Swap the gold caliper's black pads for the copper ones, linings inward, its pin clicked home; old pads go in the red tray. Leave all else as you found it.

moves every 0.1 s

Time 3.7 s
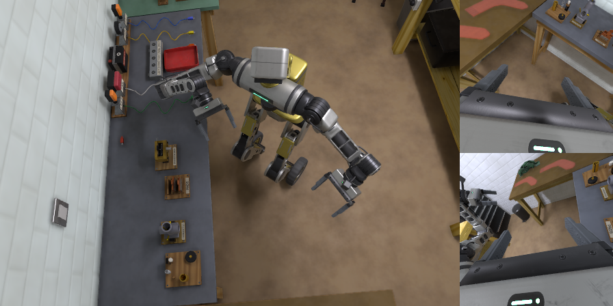C567 R468804397543547423410529467110e399827467 L562818334438567458446503584110e609848383

B500500574
B500500570
B500500565
B500500559
B500500553
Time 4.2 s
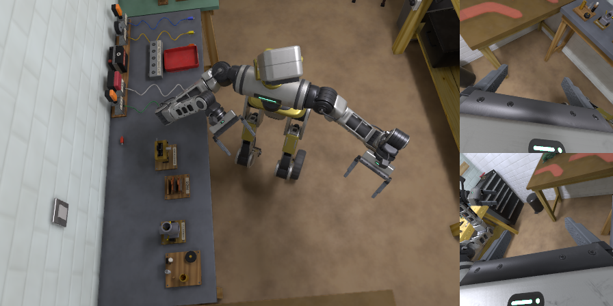C567 R487804386561547436421529445110e403827436 L595818349451567444426503568110e628848408

R499500500 B500500546
B500500539
L499500499 B500500532
B500500524
B500500516
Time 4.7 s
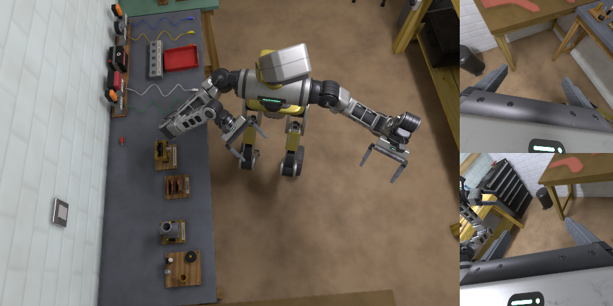C567 R499804382569547445430529435110e409827420 L611818360460567438418503557110e636848423

R499500500 L499500500 B500500508
B505500502
B516500499
B531500499
B544500500
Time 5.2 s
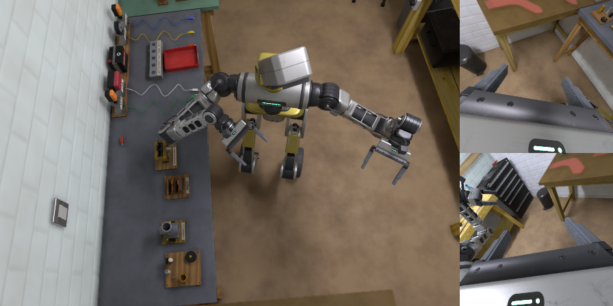C567 R499804376570547446430528434110e408827412 L611818355460567437417503556110e635848418

B553500501
B558500500
L500500499 B560500500
B557500500
B550500500
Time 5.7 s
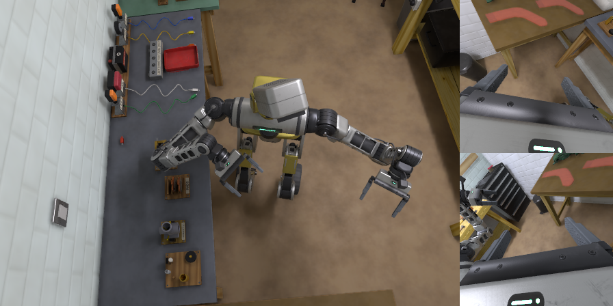C567 R493804345570547446430529434110e402827382 L605818324460567437417503556110e629848388

B539500500
B526500500
B512500500
hold
B498500498
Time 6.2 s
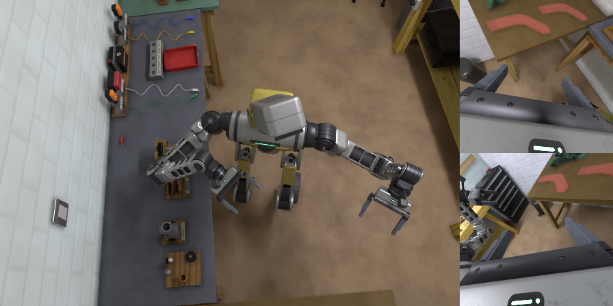C567 R491804333570547446431529434110e400827370 L603818312460567437417503556110e627847376

B499500495
B500500493
B500500491
B500500490
B501500488
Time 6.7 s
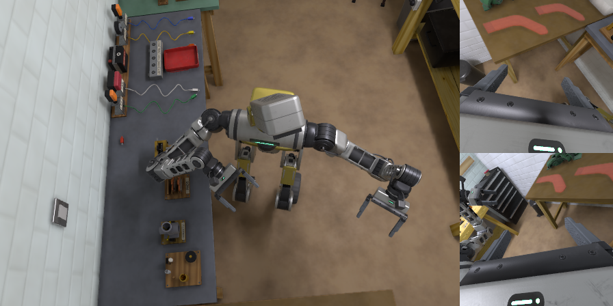C567 R489804334569547444429529436110e399827373 L600818310459567438418503558110e626848373

B501500486
B500500485
B500500485
B500500484
B500500483
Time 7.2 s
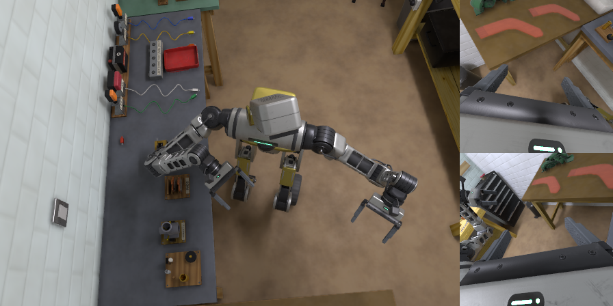C567 R484804335565547441425529440110e396827380 L594818305455567441422503562110e623848367

B500500482
B500500483
B500500483
B500500484
B500500484
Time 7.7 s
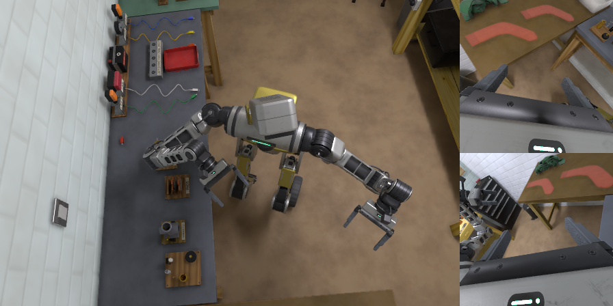C567 R478804337561547436421529445110e394827387 L586818300451567444426503567110e620848360

B500500486
B500500487
B500500488
B500500490
B500500492
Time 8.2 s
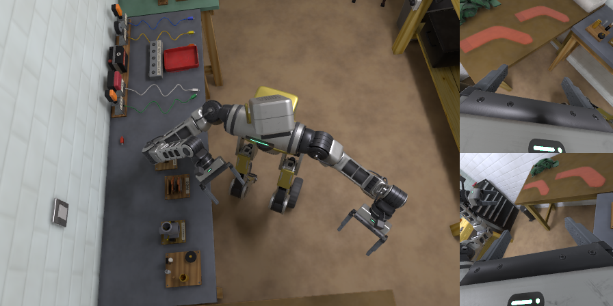C567 R474804339558547434419529449110e393827393 L580818297449567446429503571110e617848355

B500500494
B500500496
B500500498
hold
B500500499
hold
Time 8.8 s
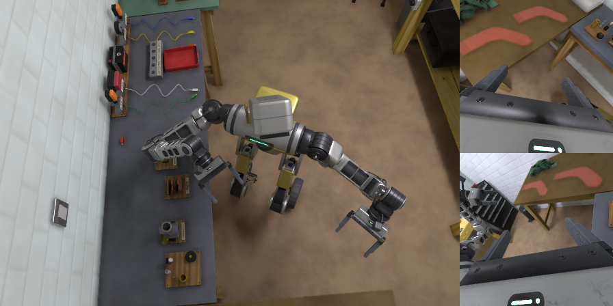C567 R473804340557547433418529450110e392827395 L579818296448567447430503572110e616848353

B500500498
B500500497
B500500497
B500500497
B500500496
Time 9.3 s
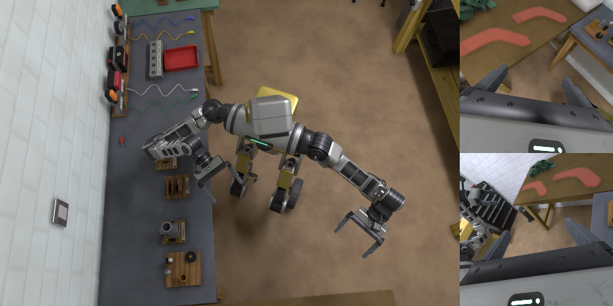C567 R473804340557547432418529451110e392827396 L577818295448567447431503572110e615848352

B500500495
B500500495
B500500494
B500500494
B500500493
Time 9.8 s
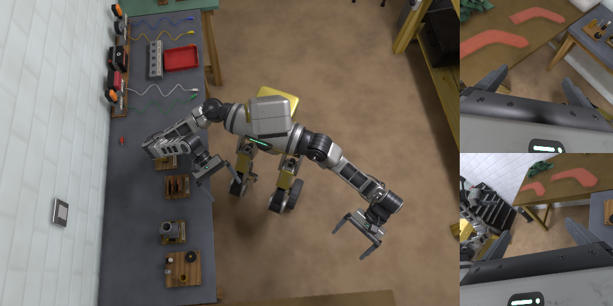C567 R471804341555547431417529453110e392827399 L575818294446567448433503574110e614848350

B500500493
B500500493
B500500493
B500500492
B500500491
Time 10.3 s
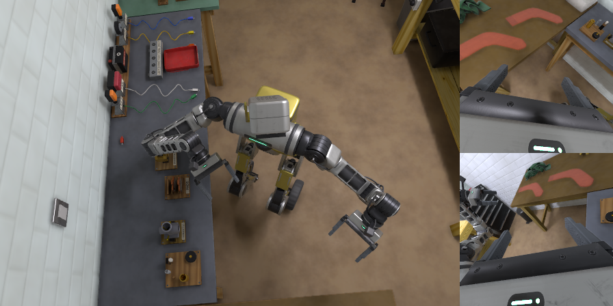C567 R469804342553547430415529455110e391827402 L571818292445567450435503576110e612848347

B500500491
B500500492
B500500492
B500500491
B500500491
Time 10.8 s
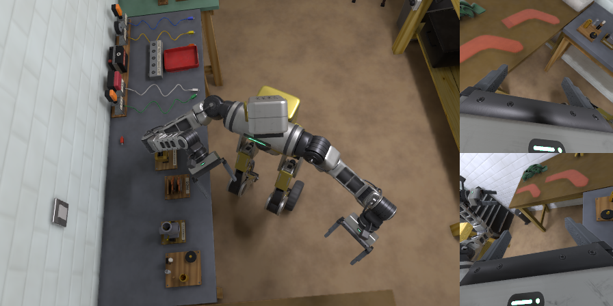C567 R466804343551547428414529458110e391827406 L567818290443567452437503578110e609848344

B500500491
B500500491
B500500491
B500500491
B500500491
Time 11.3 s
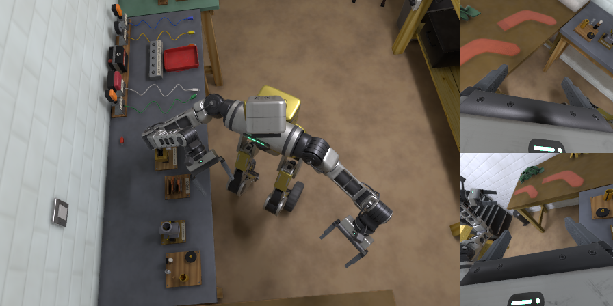C567 R464804345549547426413529461110e390827410 L563818288442567454440503580110e607848341

B500500492
B500500492
B500500492
B500500492
B500500493
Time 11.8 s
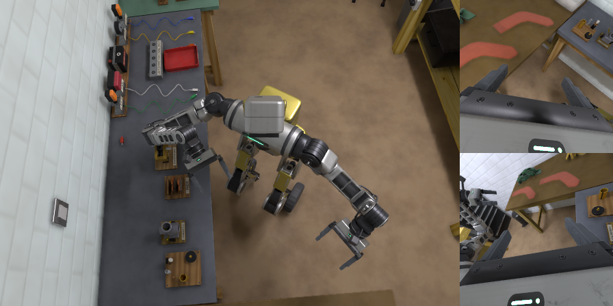C567 R461804347546547425411529463110e390827414 L559818287440567456442503582110e604848338

B500500493
B500500493
B500500494
B500500495
B500500495
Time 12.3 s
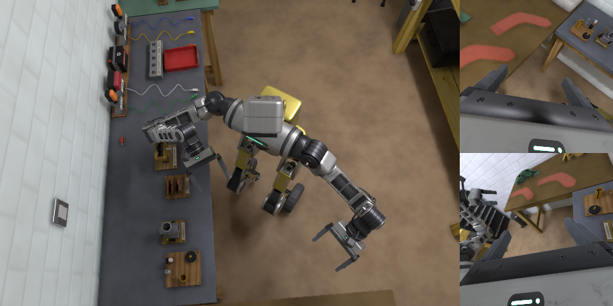C567 R460804348544547424411529466110e390827417 L555818286439567457444503583110e602848336

B500500495
B500500496
B500500496
hold
B500500498
